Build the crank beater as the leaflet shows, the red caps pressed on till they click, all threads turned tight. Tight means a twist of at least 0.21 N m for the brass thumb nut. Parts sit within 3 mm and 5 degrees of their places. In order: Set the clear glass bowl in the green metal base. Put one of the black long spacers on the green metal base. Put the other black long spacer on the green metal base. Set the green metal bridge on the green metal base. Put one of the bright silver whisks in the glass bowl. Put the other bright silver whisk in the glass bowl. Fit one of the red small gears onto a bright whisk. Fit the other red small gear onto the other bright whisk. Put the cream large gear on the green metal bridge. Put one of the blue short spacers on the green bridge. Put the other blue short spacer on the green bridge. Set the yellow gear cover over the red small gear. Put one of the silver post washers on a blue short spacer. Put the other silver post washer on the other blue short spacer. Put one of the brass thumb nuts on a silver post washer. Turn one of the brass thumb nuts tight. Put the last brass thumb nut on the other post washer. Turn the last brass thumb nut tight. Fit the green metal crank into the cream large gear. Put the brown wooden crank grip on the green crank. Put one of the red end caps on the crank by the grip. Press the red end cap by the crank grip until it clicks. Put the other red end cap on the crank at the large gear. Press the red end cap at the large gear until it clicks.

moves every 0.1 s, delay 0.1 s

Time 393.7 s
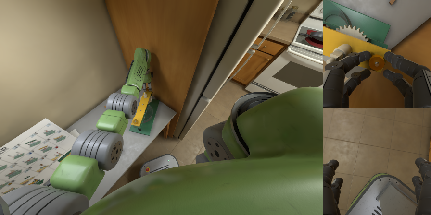C560 R580773208537588470450492414126t518426647i518574647m482574647r482426647e551643242 L477651381500600500490500599023t518520646i518481647m482480647r482520647e464591304 E480560

L464480490500498500500t500504500
L458491484500498500500r500502500
L456503476499497500500
L456511469499497500500
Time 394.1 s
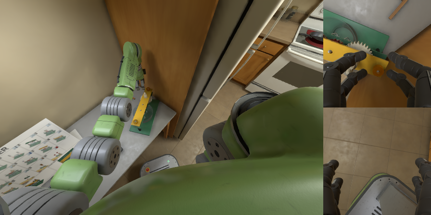C560 R580773208537588471450492414126t518426647i518574647m482574647r482426647e551643242 L464643377500600501487499599036t518526646i518474647m482474647r482526647e457594301 E480560

L457515464499497500500
L458517462500497500500
L461518462500497500500
L463519460499498500500
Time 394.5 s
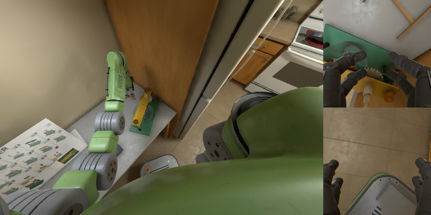C560 R581773208537588471450492414126t518426647i518574647m482574647r482426647e551643243 L446649364500600501483499598037t518526647i518473647m482474647r482526647e449606289 E480560

L464519459499497501500
L466520458499497501500
L469521456499497500500
L470521455499497500500
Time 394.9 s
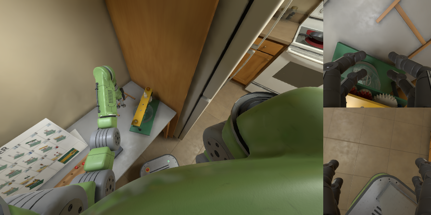C560 R581773208537588471450492414126t518426647i518574647m482574647r482426647e551643243 L432656348500600501479499598037t518526647i518473647m482474647r482526647e444615275 E480560

L471521455499497500500
L472521455499497501500
L473520454499496501500
L472518454500496500500
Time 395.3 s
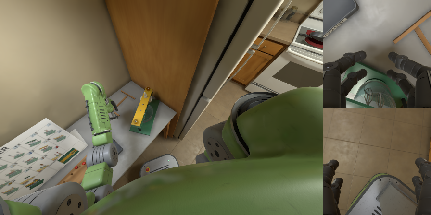C560 R581773208537588471450492414126t518426647i518574647m482574647r482426647e551643243 L420665330500600501475499597037t518526647i518473647m482474647r482526647e442623259 E480560

L471516453500496500500
L471515453499496500500
L471512453499495501500
L472510453499495501500
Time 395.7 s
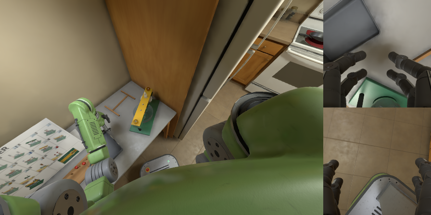C560 R581773208537588471450492414126t518426647i518574647m482574647r482426647e551643243 L408672311500600501469499595037t518526647i518473647m482474647r482526647e443628245 E480560

L473507452499495500500
L474505450499495500500
L475503449499495501500
L477502449499495501500
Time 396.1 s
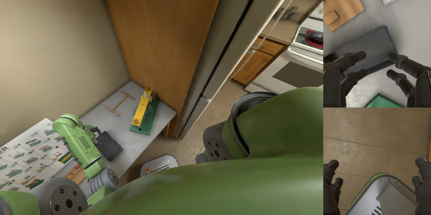C560 R581773208537588471450492414126t518426647i518574647m482574647r482426647e551643243 L397675292501600501462499593037t518526647i518473647m482474647r482526647e446629235 E480560

L479501448499494500500
L481501447499494500500
L483500446499494501500
L484500446499494501500
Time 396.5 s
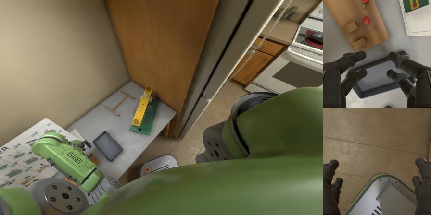C560 R581773208537588471450492414126t518426647i518574647m482574647r482426647e551643243 L388676270500600501455499589037t518526647i518473647m482474647r482526647e451629229 E480560

L485500446499494500500
L486500445499495500500
L487501445499495500500
L487501445499495500500
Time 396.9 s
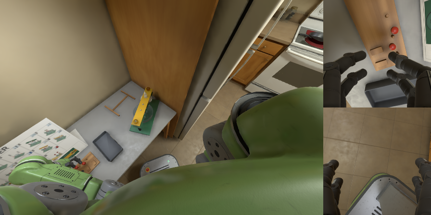C560 R581773208537588471450492414126t518426647i518574647m482574647r482426647e551643243 L382676248500600501448499585037t518526647i518473647m482474647r482526647e454628228 E480560

L487501445499495500500
L488501444499495501500
L489503444498495501500
L490504444498495500500
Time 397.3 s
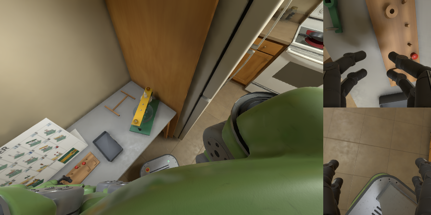C560 R581773208537588471450492414126t518426647i518574647m482574647r482426647e551643243 L377676225500600502442499581037t518526647i518473647m482474647r482526647e453627229 E480560

L491505444499496500500
L492506446499496500500
L494508452499496500500
L496508461499497500500
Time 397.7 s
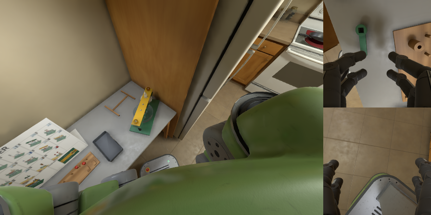C560 R581773208537588471450492414126t518426647i518574647m482574647r482426647e551643243 L374678203500600501437499577037t518526647i518473647m482474647r482526647e446627227 E480560

L499506477
hold
hold
hold
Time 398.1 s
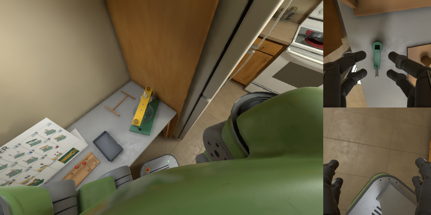C560 R581773208537588471450492414126t518426647i518574647m482574647r482426647e552643244 L373681192500600501435499576037t518526647i518473647m482474647r482526647e442627224 E480560

L500499501
hold
L500499502
hold
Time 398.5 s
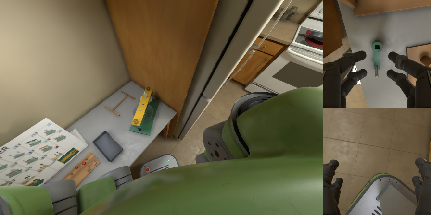C560 R581773208537588471450492414126t518426647i518574647m482574647r482426647e551643243 L373681192500600500435500576037t518526647i518473647m482474647r482526647e442627224 E480560

hold
hold
L502508501499499500500
L502517501
L502524501
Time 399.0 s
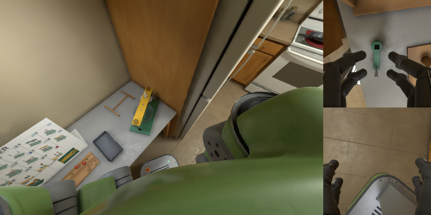C560 R581773208537588471450492414126t518426647i518574647m482574647r482426647e551643243 L373683192500600500434500575037t518526647i518473647m482474647r482526647e442628224 E480560

L500525500
L500526500
L501524500
L501519501
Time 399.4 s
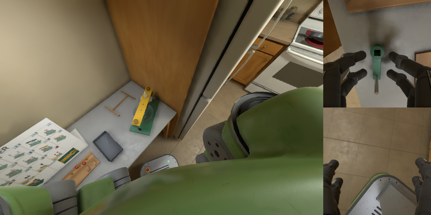C560 R581773208537588471450492414126t518426647i518574647m482574647r482426647e551643244 L373693192500600500434500575037t518526647i518473647m482474647r482526647e443631225 E480560

L501513501
L500506501
hold
hold
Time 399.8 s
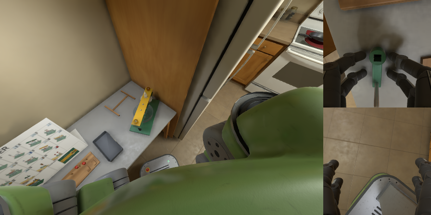C560 R581773208537588471450492414126t518426647i518574647m482574647r482426647e551643243 L373698192500600500434500575037t518526647i518473647m482474647r482526647e443633225 E480560

Lt500497500i500503500m500503500r500497500
Lt500495500i500505500m500506500r500495500
Li500505500r500495500
Lt500495500i500505500m500506500r500495500
Lt500495500i500505500m500506500r500495500
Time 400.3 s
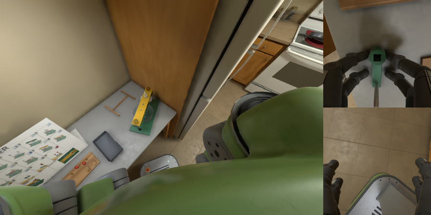C560 R581773208537588471450492414126t518426647i518574647m482574647r482426647e551643244 L373698193500600500434500575028t518522646i518478647m482478647r482522647e443633225 E480560

Lt500498500i500502500m500506500r500495500
Lt500501500i500501500m500506500r500495500
Lm500506500r500495500
Lm500501500r500495500
